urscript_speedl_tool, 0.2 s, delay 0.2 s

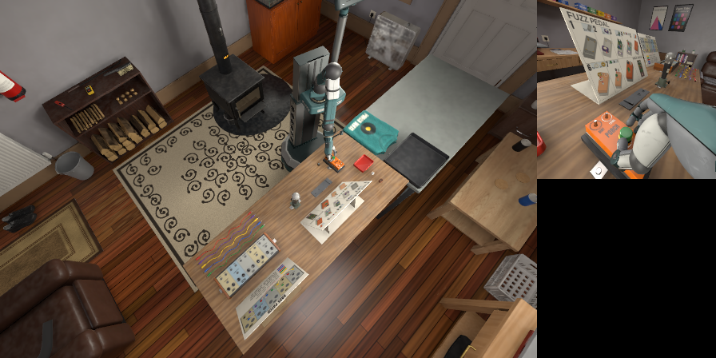R 355 1488 838, 47 83 -30, -52 -1 -85, 14, tips 17 26 106, 18 67 107, 6 43 72. Base. Camera 1551, -7 90 42, 100 7 0

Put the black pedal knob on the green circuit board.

speedl(in_tool([0.029, 0.000, -0.047, 0.00, 0.00, 0.00]), a=5)
rq_move(217)
set_thumb([0.000, 0.000, 0.000])
set_index([0.000, 0.000, 0.000])
set_middle([0.000, 0.000, 0.000])
set_base([0.000, 0.000, 0.00])
